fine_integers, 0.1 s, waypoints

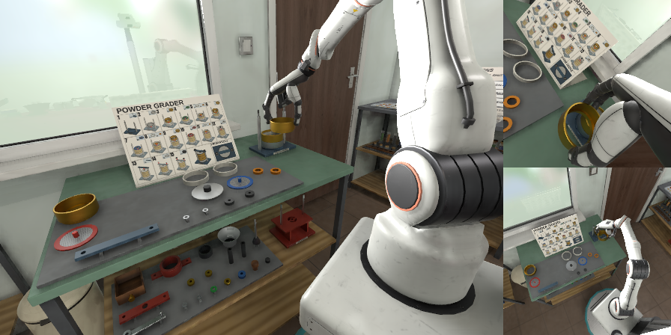R 595 -337 168, 0 -1 -100, 98 19 0, 93, tips 22 9 177, 34 124 178, 9 124 178, -14 60 80, -31 60 72. Base. Camera 56 403 392, 63 -64 -43, -73 -68 -6
59504,-33742,16791,19883,24220,-50,9347,2156,908,17667,3416,12401,17833,918,12369,17798,-1406,6047,7987,-3115,5971,7197,0,0,0

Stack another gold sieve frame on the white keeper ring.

60377,-35910,15925,19276,24776,-86,7905,2238,3407,17562,3328,11258,17828,882,10946,17660,-1425,6077,7971,-3064,5970,7180,12,18,-1
